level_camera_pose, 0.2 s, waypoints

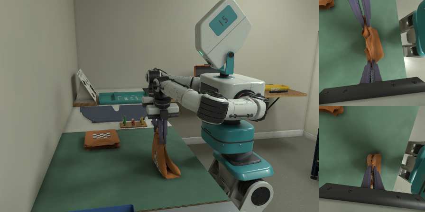R -7 439 1237, 6 99 -11, 98 -4 18, 7. L 19 439 1094, 2 99 13, 98 -4 17, 5. Base. Camera 1416, 0 25 97, 100 -1 0
R498610559506599489598496518007 L505610523502599513598496517005 B500500500

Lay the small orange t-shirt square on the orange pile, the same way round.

R495613559507599490598495518006 L501613523504599512598494517000
